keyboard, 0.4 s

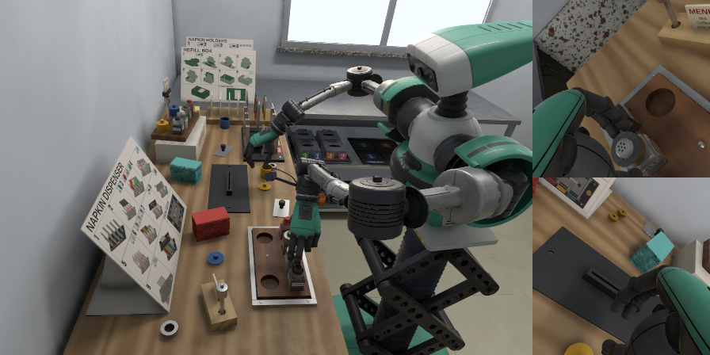R 17 640 1113, 0 100 0, -100 0 -7, 30, tips 15 24 124, 24 69 126, 6 69 125, -10 40 66, -22 39 59. L 121 667 710, -1 100 1, 9 -1 100, 42, tips 15 -18 125, 24 -75 126, 6 -75 125, -10 -40 66, -21 -39 60. Base. Camera 751, 4 53 85, 100 -7 0

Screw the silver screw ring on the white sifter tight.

L> a1 r1 k1 e1 x23 thumb 0 -4 0 index 0 7 0 middle 0 8 0
